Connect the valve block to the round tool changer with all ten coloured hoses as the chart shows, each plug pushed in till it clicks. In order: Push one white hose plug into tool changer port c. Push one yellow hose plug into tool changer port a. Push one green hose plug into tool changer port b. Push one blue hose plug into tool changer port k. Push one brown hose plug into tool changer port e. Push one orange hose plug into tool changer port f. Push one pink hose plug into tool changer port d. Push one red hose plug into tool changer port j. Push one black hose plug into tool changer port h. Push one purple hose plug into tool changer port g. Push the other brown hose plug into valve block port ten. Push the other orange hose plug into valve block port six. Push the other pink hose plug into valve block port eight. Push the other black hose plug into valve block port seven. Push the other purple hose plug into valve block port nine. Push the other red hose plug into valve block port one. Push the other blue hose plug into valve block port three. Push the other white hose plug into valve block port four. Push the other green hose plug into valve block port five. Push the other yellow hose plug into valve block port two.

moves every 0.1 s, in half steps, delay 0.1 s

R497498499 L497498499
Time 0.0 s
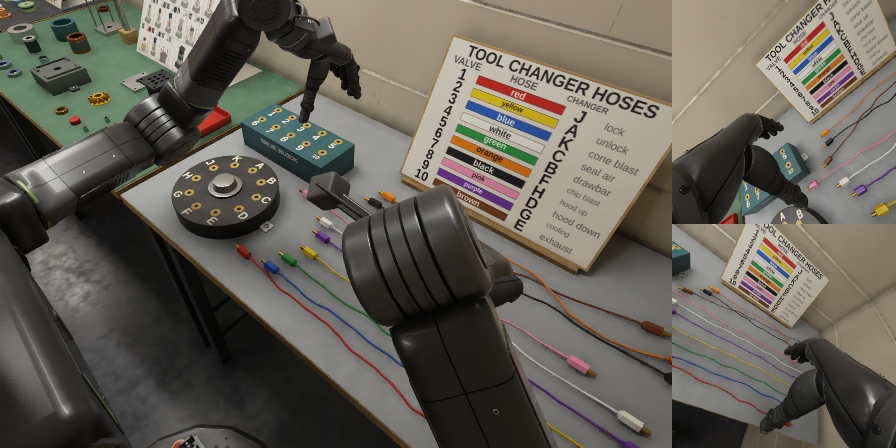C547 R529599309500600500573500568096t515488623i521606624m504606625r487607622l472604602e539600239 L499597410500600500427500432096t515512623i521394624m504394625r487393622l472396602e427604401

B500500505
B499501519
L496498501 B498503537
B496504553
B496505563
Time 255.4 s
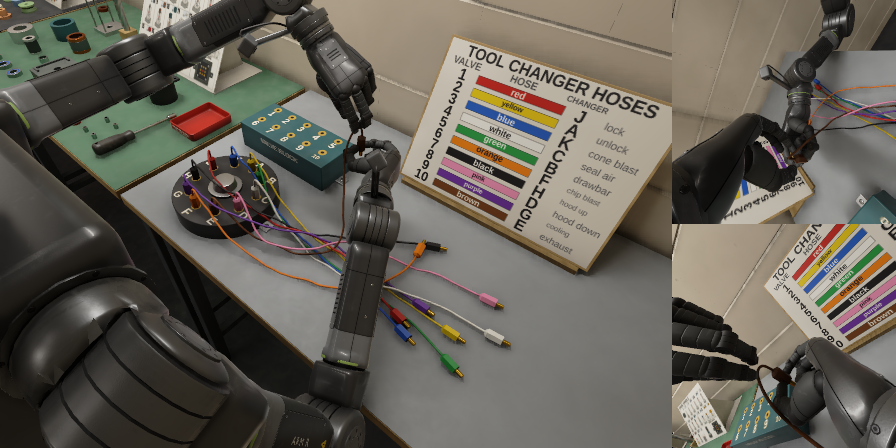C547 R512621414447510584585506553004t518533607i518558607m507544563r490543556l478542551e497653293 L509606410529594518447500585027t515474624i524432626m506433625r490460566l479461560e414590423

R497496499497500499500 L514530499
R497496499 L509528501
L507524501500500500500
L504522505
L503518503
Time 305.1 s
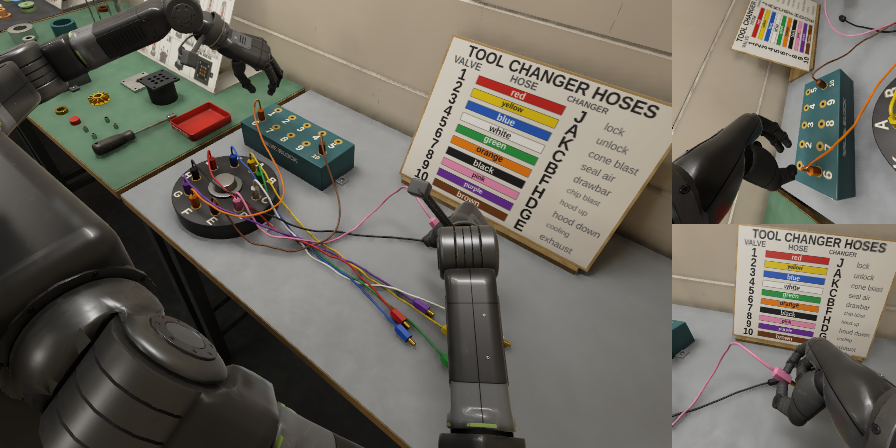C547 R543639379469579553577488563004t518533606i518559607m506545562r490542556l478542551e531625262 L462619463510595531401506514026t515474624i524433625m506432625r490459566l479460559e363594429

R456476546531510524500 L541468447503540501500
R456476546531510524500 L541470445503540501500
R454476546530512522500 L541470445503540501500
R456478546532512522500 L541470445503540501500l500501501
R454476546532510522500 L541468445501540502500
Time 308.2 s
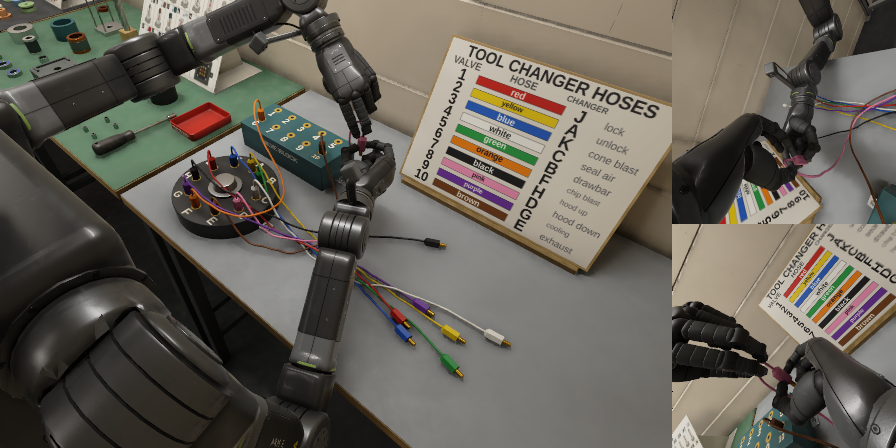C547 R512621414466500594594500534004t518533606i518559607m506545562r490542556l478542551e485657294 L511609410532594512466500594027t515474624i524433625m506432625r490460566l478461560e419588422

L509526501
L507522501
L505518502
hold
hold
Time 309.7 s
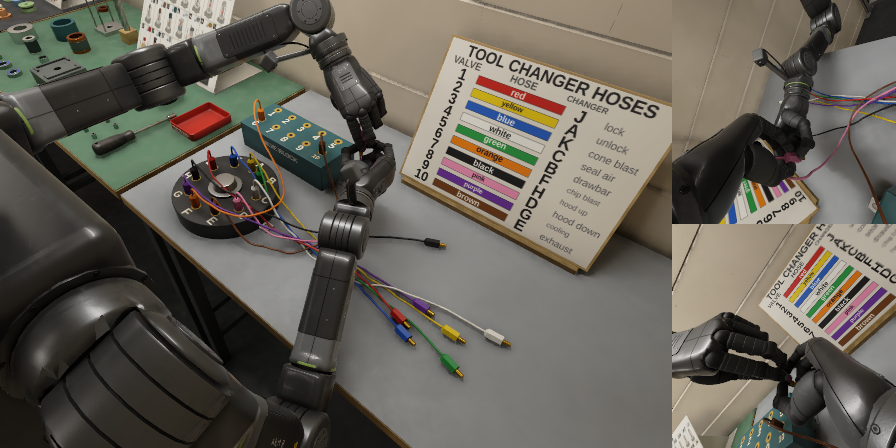C547 R512621414466500594594500534004t518533606i518559607m506545562r490543556l478542551e485657294 L513615411532594512466500594012t515470625i524442626m506444626r490460566l478461560e420591421

Lt500495499i499504499m500501499
Lt501490497i499507498m500503497r500499498l501499498
Lt501489497r500500497
Lt501488497i499507498m499504498l501499497
Lt501487497m499505498r500500497
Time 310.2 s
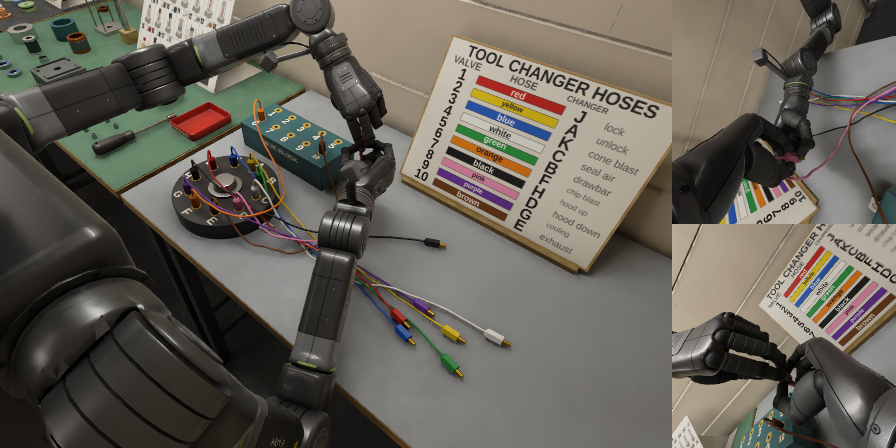C547 R512621414466500594594500534004t517533606i518559607m506545562r490543556l478542551e485657294 L513615411532594512465500594008t515468624i524443626m507445625r490460564l479460558e420591421

Lt501487496i498508497r500500497l501500498
Lt501487496i498508497m500505498r500500497l500500498
Lr500500497l500500498
Rt500506497i501494498 Ll500500498
Rt500502499i500498500 Lr500499497l500499498
Rt500499500i500501500
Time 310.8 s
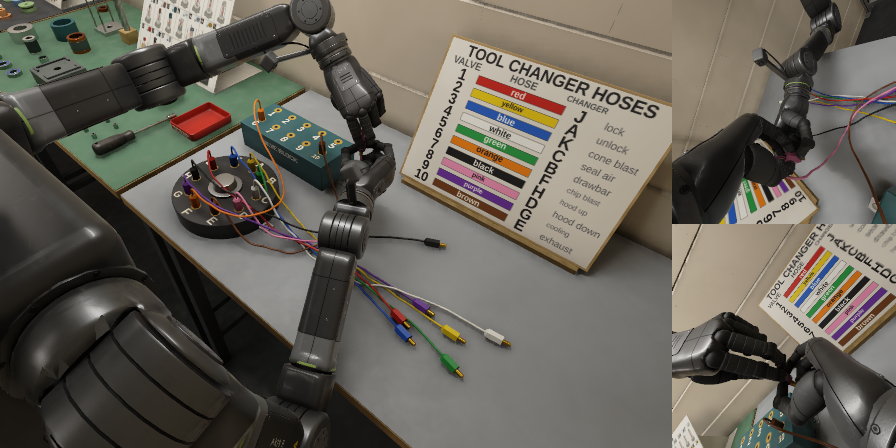C547 R512621414466500594594500534004t517533606i518559607m506545562r490543556l478542551e485657294 L513615411532594512465500594008t515467624i524443626m506445625r490460560l479460554e420591421

Rt500499500 Lr500499498l500499498
Rt500498499i500502499
Rt500497500i500502500 Lr500499498l500499498
Rt500494500i499506500m500499502r500499501l500499501
Rt499490501i498511500m500499506r500499502l501497503
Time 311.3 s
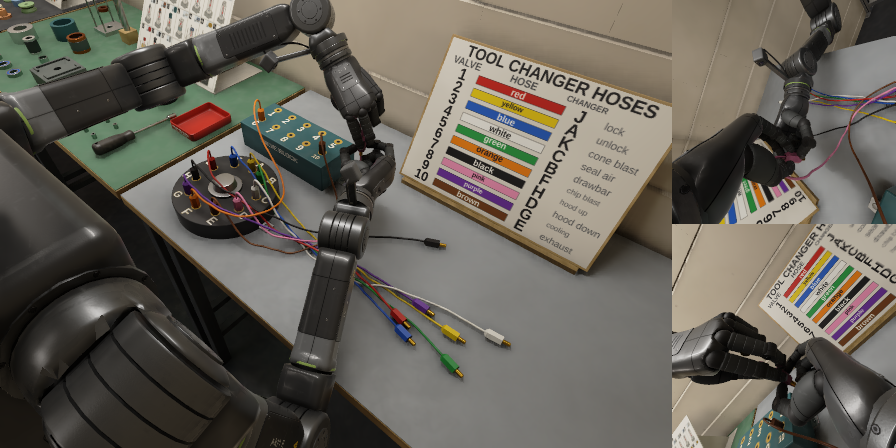C547 R512621414466500594594500534010t517529607i518563607m506545563r490543556l478542551e485657294 L513615411532594512466500594007t514467624i524443626m506445625r490458556l478458551e420591421

Rt499492501m500498507r500498506l500499504 Lr500498499
Rt499496499m500499507r500499504l501498504
Rt500499499i500501500m500500506r500499507l501499505
Rl501499504
Rr500499503l500500503
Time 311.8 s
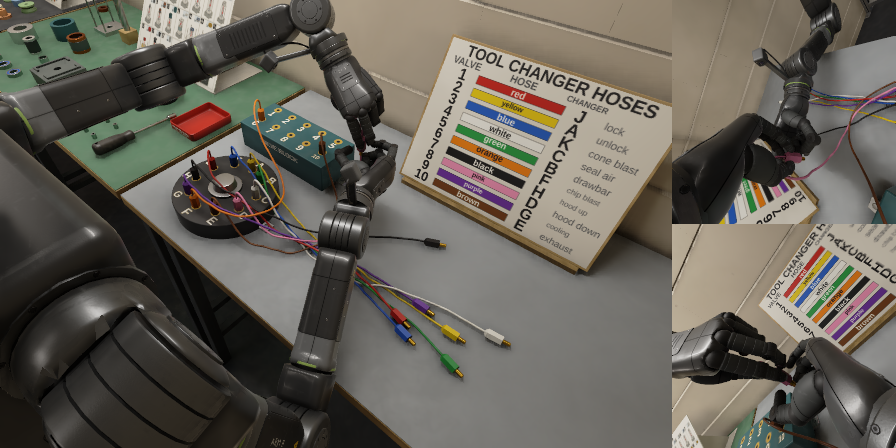C547 R512621414466500594594500534022t516521606i517572607m506543572r490540563l479539557e485657294 L513615411532594512466500594007t514467624i524443626m506445625r490457555l478458551e420591421

Rr500500502
Rm500500501r500500501l500500501
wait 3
R499498496 L499496498
R502498488 L499486498
R507500475 L497476499
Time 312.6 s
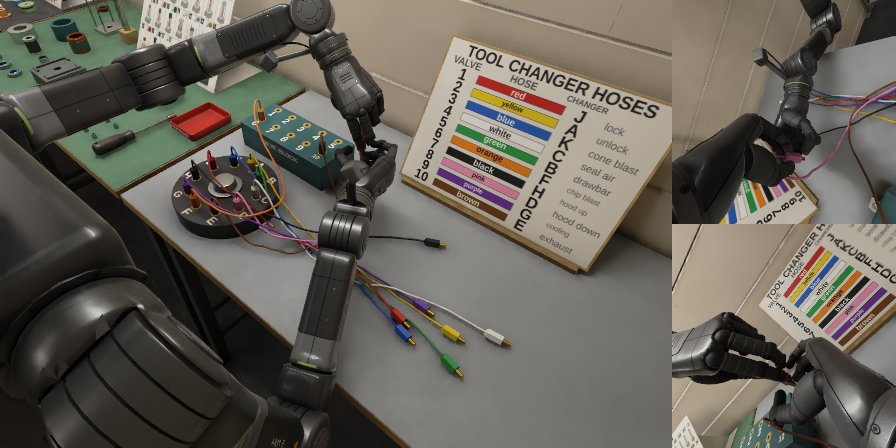C547 R512621413466500594594500534022t517521606i517572607m506543574r490540566l478539559e485657293 L513614411532594512466500594007t514467624i524443626m506445625r490457555l478458551e420591420

R514502460 L497464499500498500500
R518504448499498498500 L494462502500496500500
R523496450495494493500 L487468510500488500500e486478512
R528490457490490485500 L477484522501480502500
R527480472485486478500 L468498534501470502500
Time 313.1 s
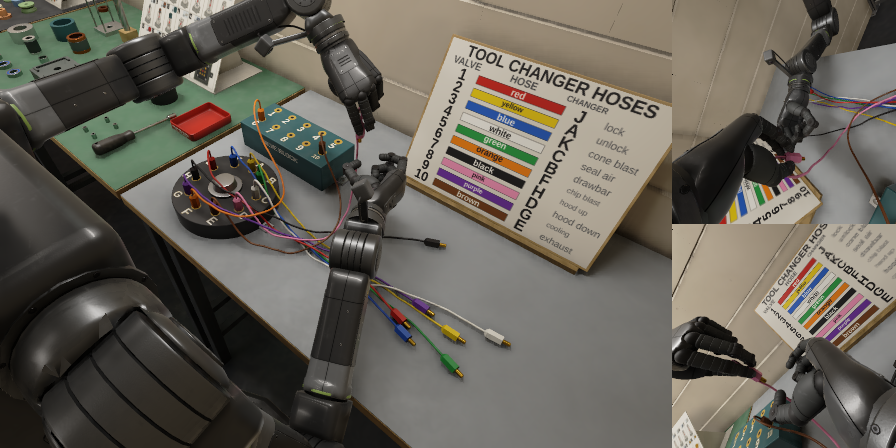C547 R518621402462506592592496538022t517521606i517572607m506543574r490540566l478539559e495655281 L510608414531594515457500590007t514467624i524443626m506445625r490457555l478458551e417586423

R527476481479484474500t500503500i500498500 L461506542502464499500
R527472487478482472500t500501500i500499500 L458508545501460497500
R527470487477480470500t500504499i500497499m500500498r500500499l501500499 L456508546499460498500
R527472487477480470500t500503500i500497501m500501500r501500500l501500500 L456506546500460500500t502485495i498509497m499506497
R529474486476482471500t500502500i500497500m500500499r500500499 L458506545500460500500t502487496i498508497
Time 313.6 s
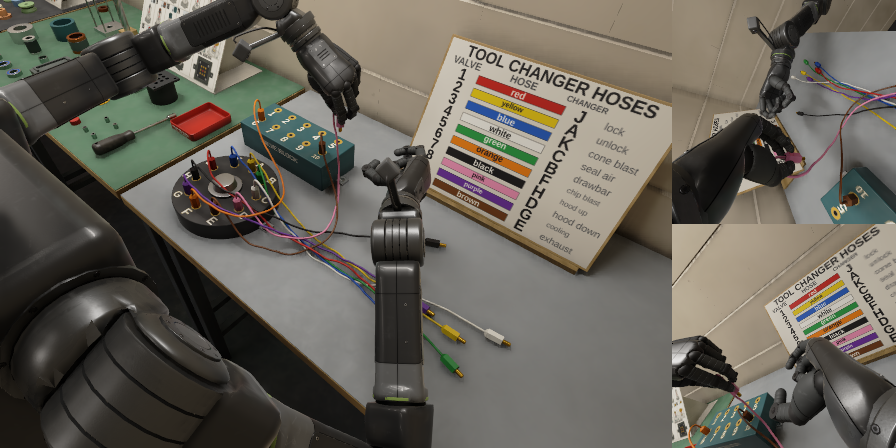C547 R524616399453533582582483554016t517525606i517569607m506544574r490540566l479539559e522638274 L500610426524594525429500570007t514466624i525443626m506445625r490457555l478458551e403589428

R527476487477482470500t500500501i500499501m500500501r500500501 L458508545500460500500t502486496i498509497
R527478487478480472500t501500500i500498500r499500500 L458508547500460500500t502487496i498508497
R525486488478480472500t501504499i501495499m500500498r500500498l500501498 L457506548500460500500m500505498
R527492487478482472500t500501500i500501500m500500501r500500501l500500501 L458506547500460500500
R525498486477480470500i500502500m500500501r500500501l500500501 L457508548500458500500
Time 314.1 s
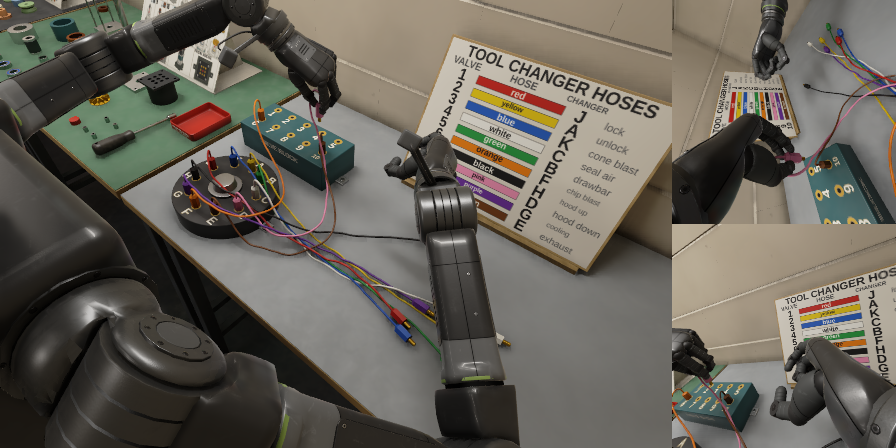C547 R531614396452557567569477568012t517527606i518565607m506543573r490540565l479539558e537618272 L491612437516594531411500545007t514467624i525443626m506445625r490457555l478458551e390590431

R523502489476480471500 L458508547500458500500e461494505
R523510489476480471500 L458508547500460500500e458492504
R523516489477482470500 L458506547503460501500
R523524489477482470500 L457506548503460501500
R523530489477482470500 L459510544500460500500
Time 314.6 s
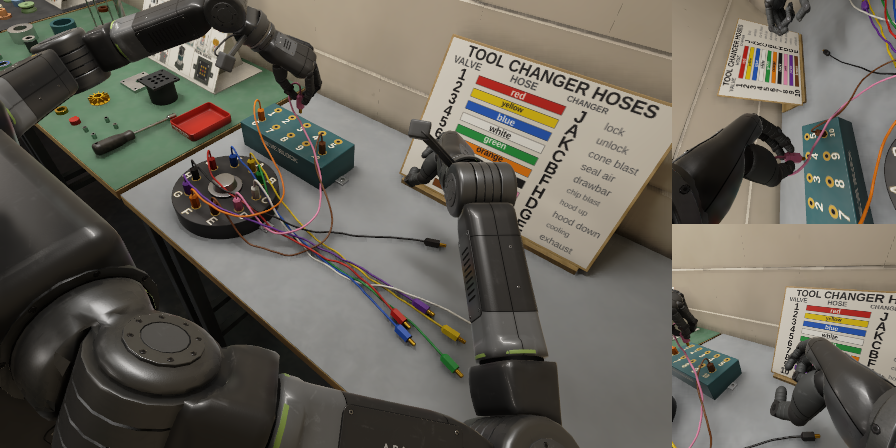C547 R538619392461581544550478584015t517526606i517568607m506543574r490540566l479539560e542608274 L480615450503594535400500509007t514467624i525443626m506445625r490457555l478458551e381589431

R523536489477480470500 L465528536500468500500
R523542489477480470500 L474548526500476500500
R522546489478482472500 L486564512500486500500
R522550489478482472500 L493566503
R522552489477482470500 L495554498
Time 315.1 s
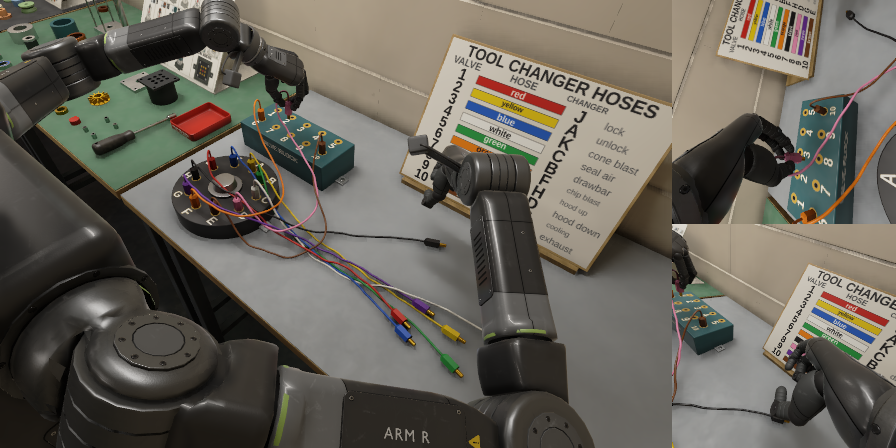C547 R544630389475594524532484593015t517526606i517568607m506543574r490540566l479539560e543606278 L475626455497594534400500493007t514467624i525443626m506445625r490457555l478458551e376594431

R522554489477482470500 L497536497
R522554489477482470500 L497516497
R522554489478482472500
R518556491482484477500 L499498498
R514560492486488482500
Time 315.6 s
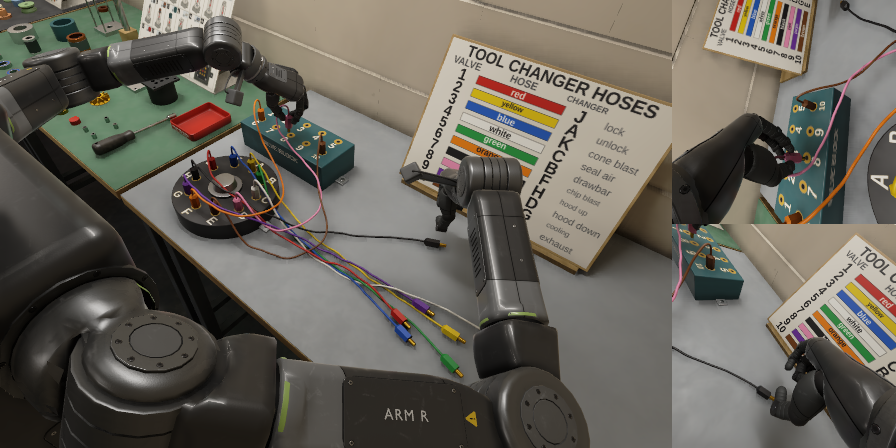C547 R551644386496600504515497599015t517526606i517568607m506543574r490540566l479539560e543606283 L475632454497594534400500493007t514467624i525443626m506445625r490457555l478458551e375597430

R507550495492494490500e499506507
R501534497
R499514498
hold
R497498499
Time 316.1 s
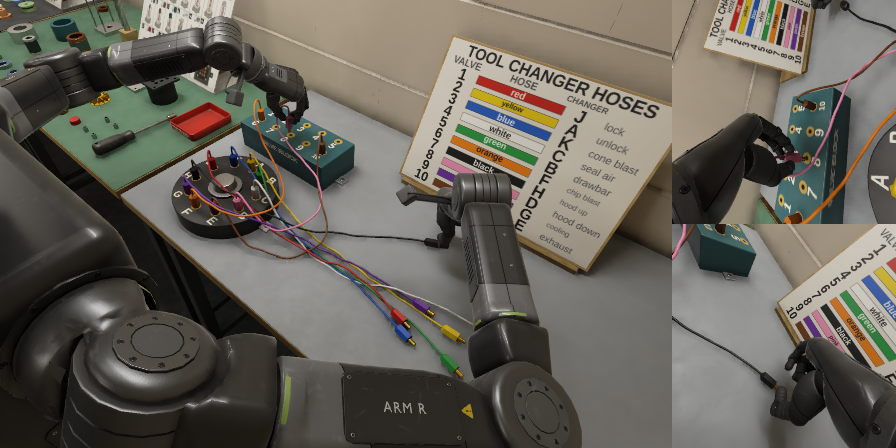C547 R552652385500600500512500599015t517526606i517568607m506543574r490540566l479539560e542607283 L475632454498594534400500494007t514467624i525443626m506445625r490457555l478458551e375597430

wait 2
L497500499501500497500
L496502500500500494500
L494504502498500490500
L494506502497500488500
L496508501498500490500
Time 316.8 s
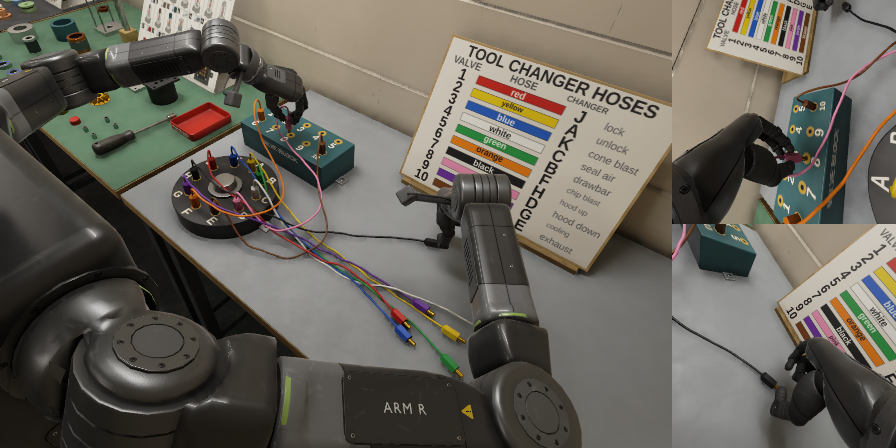C547 R552652385500600500512500599015t517526606i517568607m506543574r490540566l479539560e542607283 L475633455503594534400505494007t514467624i525443626m506445625r490457555l478458551e372598430

L497508503500500494500
L499508503
L501506502
L500508500
L499510498t502487496i498509497
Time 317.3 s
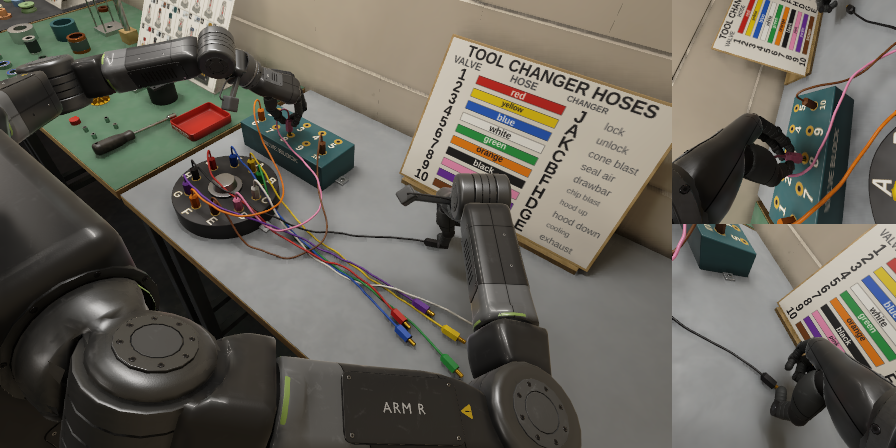C547 R552652385500600500512500599015t517526606i517568607m506543574r490540566l479539560e542607283 L475634455506594534401508493006t514466624i525443626m506447625r490457555l478458551e371600429

L497510497t503485496m500505498
L497510497t503484495i497510497m500506497
Lt503483494i497511496
Lm500507496
hold
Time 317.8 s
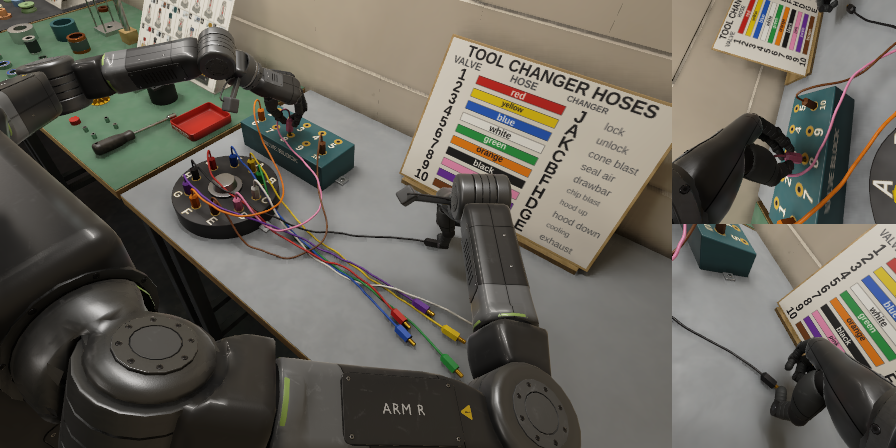C547 R552652385500600500512500599015t517526606i517568607m506543574r490540566l479539560e542607283 L475634455506594534401509494005t513465624i524443626m506446625r490457555l478458551e371600429

R497502499500502500500 L497508499
R497508499500506500500 L497504497
R497520499499512498500 L497496497
R498530501499518498500 L496488495
R496536500500520500500 L497482497
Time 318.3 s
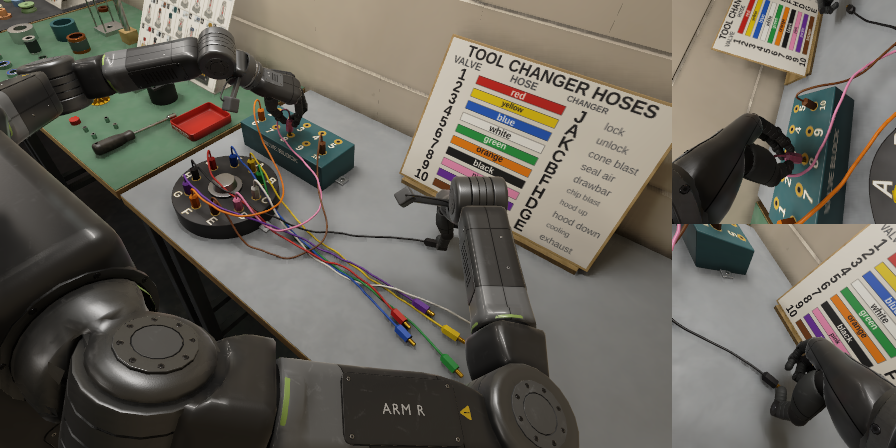C547 R552655385500600500518500598015t517526606i517568607m506543574r490540566l479539560e541609283 L475634455505594533401508493006t514465624i524443626m506446624r490457555l478458551e371599429

R497534499500516500500 L497480497t503488497i498509497m500505498
R497528499502510499500 L497484497
R499524498
R499516498 Lt502487496m499505498
R499508498
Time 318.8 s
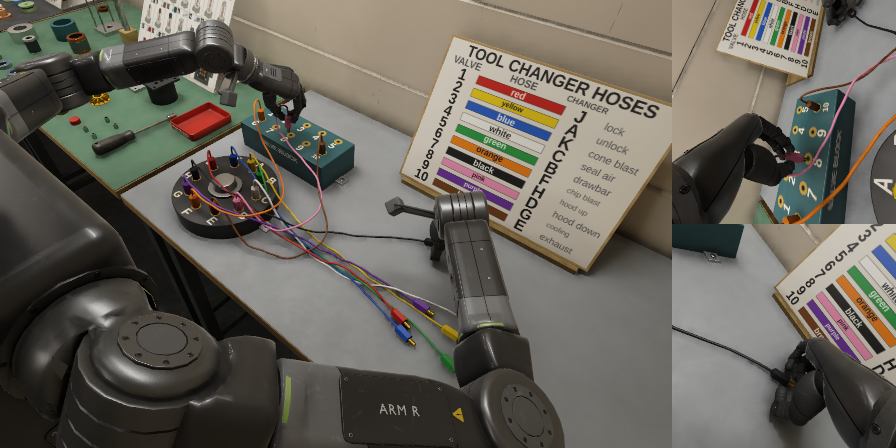C547 R551663385500600500527500596015t517526606i517568607m506543574r490540566l479539560e540613283 L474631455505594533401508493006t514466624i525443626m507446625r490457555l478458551e371598429

hold
hold
Rt500505500i500496501 L499504498501500497500
L501508497502500495500
Ri500496500 L500510500503500492500
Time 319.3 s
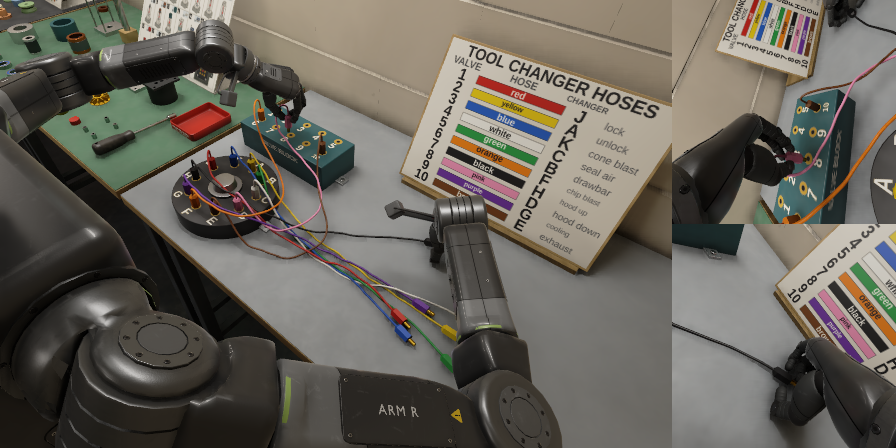C547 R551663385500600501527499596012t517528606i517566607m506543574r490540566l479539560e540613283 L475632455506594534401509493006t514466624i525443626m506447625r490457555l478458551e371599429

Ri501495500 L501508502
Ri501495500 L501510502503500497500
Rt500501500i500495500 L501510504
Rt501499500i499500500 L500510500e500498500
Rt501502499i500498499m500500499r500500499l500500499 L499508498
